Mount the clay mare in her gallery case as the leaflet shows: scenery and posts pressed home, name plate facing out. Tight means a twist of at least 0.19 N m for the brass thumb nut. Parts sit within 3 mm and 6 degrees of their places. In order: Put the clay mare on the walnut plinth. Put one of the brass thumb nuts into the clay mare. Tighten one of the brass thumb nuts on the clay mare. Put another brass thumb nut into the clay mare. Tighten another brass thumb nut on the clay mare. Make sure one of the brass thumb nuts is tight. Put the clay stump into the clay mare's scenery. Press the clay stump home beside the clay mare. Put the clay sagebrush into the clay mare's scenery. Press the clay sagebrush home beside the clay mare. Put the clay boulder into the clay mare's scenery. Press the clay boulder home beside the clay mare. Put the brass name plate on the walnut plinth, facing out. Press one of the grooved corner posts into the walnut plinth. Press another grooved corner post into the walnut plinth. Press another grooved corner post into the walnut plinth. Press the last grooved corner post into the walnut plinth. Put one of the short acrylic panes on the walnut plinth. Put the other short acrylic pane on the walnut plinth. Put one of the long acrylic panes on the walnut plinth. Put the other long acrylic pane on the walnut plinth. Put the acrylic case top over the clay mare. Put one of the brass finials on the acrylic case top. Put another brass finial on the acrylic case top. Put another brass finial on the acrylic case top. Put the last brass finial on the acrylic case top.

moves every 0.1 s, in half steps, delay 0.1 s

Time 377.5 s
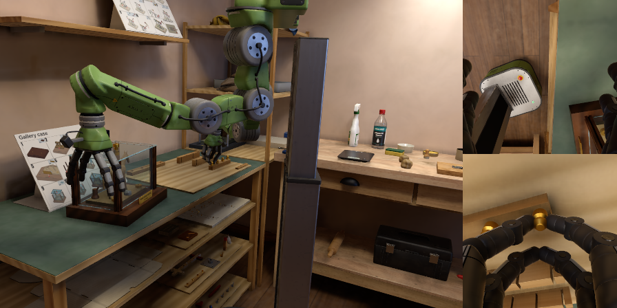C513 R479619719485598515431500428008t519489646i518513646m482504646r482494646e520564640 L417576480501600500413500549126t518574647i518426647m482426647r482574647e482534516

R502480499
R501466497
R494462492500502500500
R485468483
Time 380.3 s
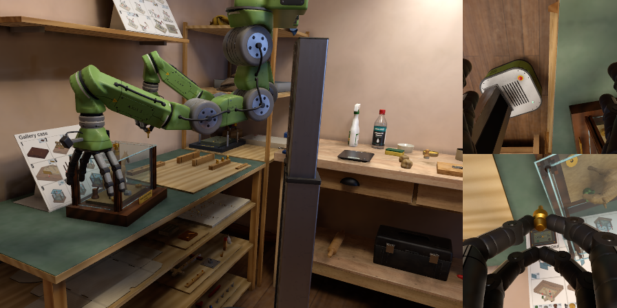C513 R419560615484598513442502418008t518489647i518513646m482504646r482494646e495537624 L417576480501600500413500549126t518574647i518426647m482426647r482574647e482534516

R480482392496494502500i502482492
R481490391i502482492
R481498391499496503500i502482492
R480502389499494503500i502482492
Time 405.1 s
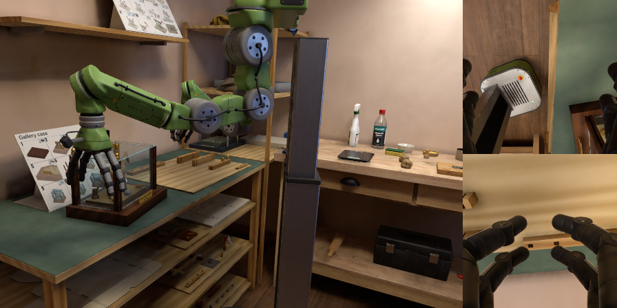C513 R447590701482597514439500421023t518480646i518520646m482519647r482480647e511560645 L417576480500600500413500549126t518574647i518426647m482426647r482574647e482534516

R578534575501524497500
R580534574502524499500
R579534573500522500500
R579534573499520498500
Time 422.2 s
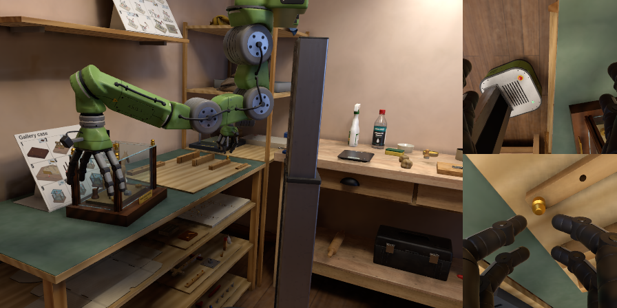C513 R499612756489598517415500448023t518480647i518520647m482519647r482481646e518554669 L417576480501600500413500549126t518574647i518426647m482426647r482574647e482534516

R501528497
R503534496
R502524499501502502500
R502516499
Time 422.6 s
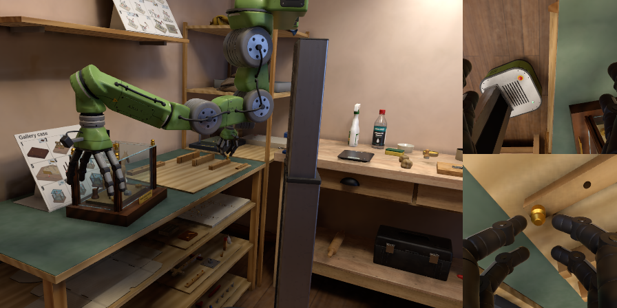C513 R499618756489598517415500448023t518480647i518520647m482519647r482481646e518556669 L417576480501600500413500549126t518574647i518426647m482426647r482574647e482535516

hold
hold
Rt500503500i500496500m500497500r500502500
Rt500505500i500494500m500495500r500504500
Rt500505500r500504500
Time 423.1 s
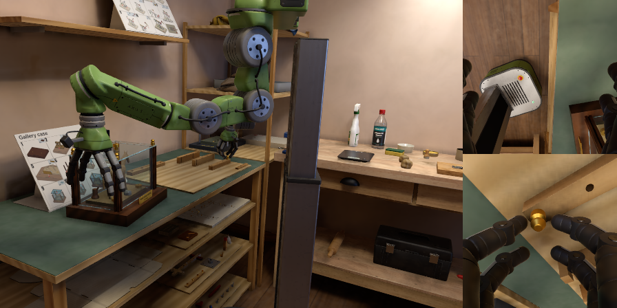C513 R499619756489598518414500449020t518482647i518518647m482518647r482481646e519556669 L418576480501600500413500549126t518574647i518426647m482426647r482574647e482535516

Rt500505500i500494500m500495500r500504500
Rt500505500i500494500m500495500r500504500
Rt500501500i500494499m500495500r500504500
Ri500499499m500495500r500505500
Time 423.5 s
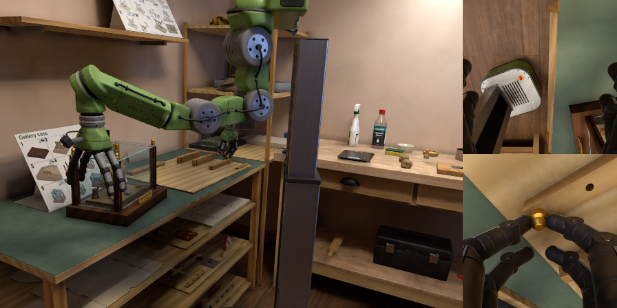C513 R499619756489598518414500449011t518486647i518513648m482512647r482486646e519556669 L417576480501600500413500549126t518574647i518426647m482426647r482574647e482535516

Rt500500499m500495500r500505500
Rm500495500r500505500
Rm500495500r500505500
Rr500505500
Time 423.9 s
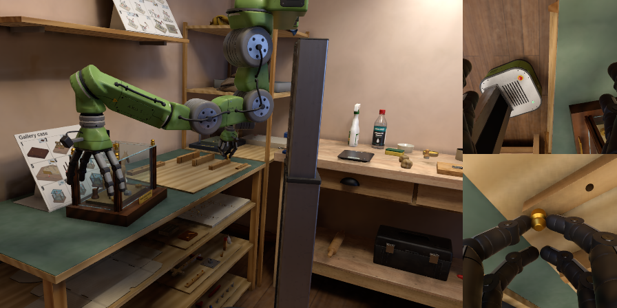C513 R499619756489598518414500449012t518485647i518513647m482507647r482492647e519556669 L417576480501600500413500549126t518574647i518426647m482426647r482574647e482535516

Rt500504499i500494498m500495498r500504498
Rt500508497i500487495m500489494r500510494
Rt500513495i500481492m500482490r500516491
Ri500482491r500517491
Rt500513495i500482492m500483491
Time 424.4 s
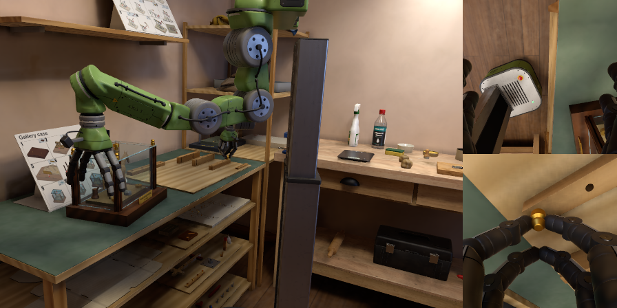C513 R499619756489598518414500449008t518487646i518511646m482504646r482494646e519556669 L417576480501600500413500549126t518574647i518426647m482426647r482574647e482535516

hold
hold
R502480499
R501464497
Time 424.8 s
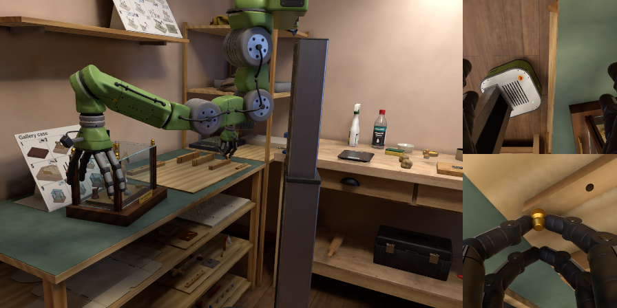C513 R499619756489598518414499449008t518487646i518511646m482504646r482494646e519556669 L417576480501600500413500549126t518574647i518426647m482426647r482574647e482535516

R496462493
R487470482
R468472462
R449468443500498500500
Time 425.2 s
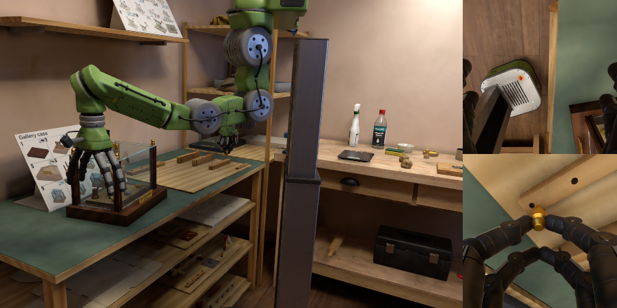C513 R497612754489598518414500449008t518487646i518511646m482504646r482494646e518556667 L418576480500600500413500549126t518574647i518426647m482426647r482574647e482535516

R435466427500488500500
R429464421498478501500
R429462419498468501500
R429462421498462501500
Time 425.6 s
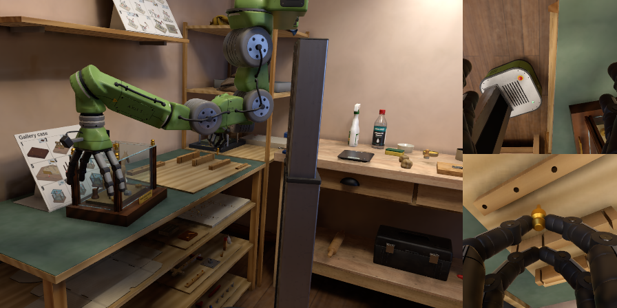C513 R482604736487598517422500437008t518487646i518511646m482504646r482494646e516558655 L417576480501600500413500549126t518574647i518426647m482426647r482574647e482535516

R429462421498458501500
R429464419498454501500
R430464419498450501500
R430462419498448501500
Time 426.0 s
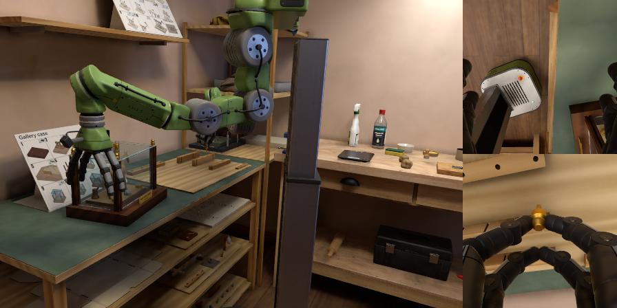C513 R469597722483598512442500419008t518487646i518511646m482504646r482494646e515558650 L417576480501600500413500549126t518574647i518426647m482426647r482574647e482535516

R429460421498448501500
R429462419498446501500
R430462419496442502500
R430462419496442500500
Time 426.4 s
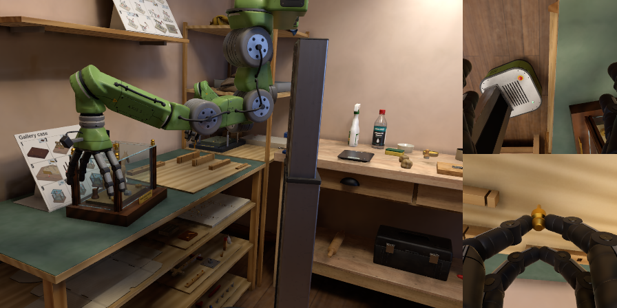C513 R454589705480598505476500403008t518487646i518511646m482504646r482494646e513556646 L417576480501600500413500549126t518574647i518426647m482426647r482574647e482535516

R430462419498442501500
R430462419498440501500
R432462418498440501500
R430462419498442501500
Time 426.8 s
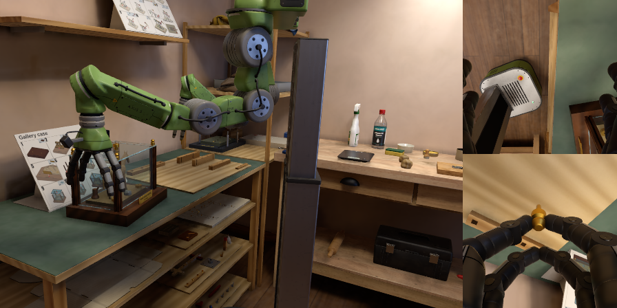C513 R440581687480598496518499402008t518487646i518511646m482504646r482494646e508551645 L417576480501600500413500549126t518574647i518426647m482426647r482574647e482535516

R432464418499444503500
R431464416499444503500
R433466415498444501500
R433466415498446501500
